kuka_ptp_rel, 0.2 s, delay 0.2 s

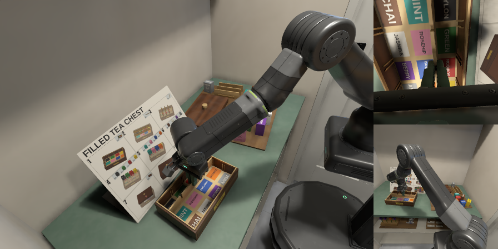R joints -43 62 56 0 61 -37, 579 401 58, 0 0 -100, 98 -18 0, 4. Torso joints 473. Base. Camera 348 755 667, 41 -65 -64, -89 -45 -11

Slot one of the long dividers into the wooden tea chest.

PTP_REL {A1 -0.02, A2 0.14, A3 -0.23, A4 -0.04, A5 0.25, A6 0.04}
GRIP(21.2)
